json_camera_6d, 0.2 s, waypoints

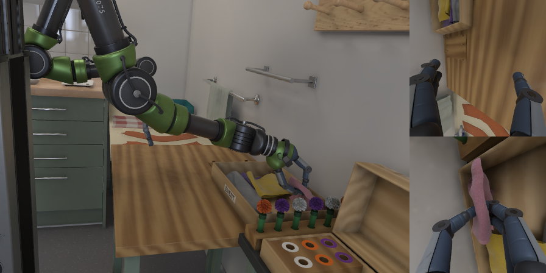R 280 148 933, 55 82 12, -83 56 0, 0, tips 0 -7 143, 12 8 145, -12 9 145. L -139 -23 1179, 58 79 21, -81 59 -1, 126, tips 0 75 145, 12 -74 147, -12 -74 147. Camera 455, 10 -95 -28
{"right": {"position": [0.280, 0.148, 0.933], "rotation": [0.060, 0.099, -0.993, -0.831, 0.557, 0.005], "gripper": 0.000, "thumb": [0.000, -0.007, 0.143], "index": [0.012, 0.008, 0.145], "middle": [-0.012, 0.009, 0.145]}, "left": {"position": [-0.139, -0.023, 1.179], "rotation": [0.129, 0.161, -0.978, -0.806, 0.592, -0.009], "gripper": 0.126, "thumb": [0.000, 0.075, 0.145], "index": [0.012, -0.074, 0.147], "middle": [-0.012, -0.074, 0.147]}}

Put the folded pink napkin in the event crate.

{"right": {"position": [0.266, 0.160, 0.934], "rotation": [0.070, 0.096, -0.993, -0.855, 0.519, -0.010], "gripper": 0.000, "thumb": [0.000, 0.004, 0.138], "index": [0.012, 0.000, 0.142], "middle": [-0.012, -0.001, 0.142]}, "left": {"position": [-0.138, -0.023, 1.179], "rotation": [0.129, 0.161, -0.978, -0.806, 0.592, -0.009], "gripper": 0.126, "thumb": [0.000, 0.075, 0.146], "index": [0.012, -0.074, 0.147], "middle": [-0.012, -0.074, 0.147]}}
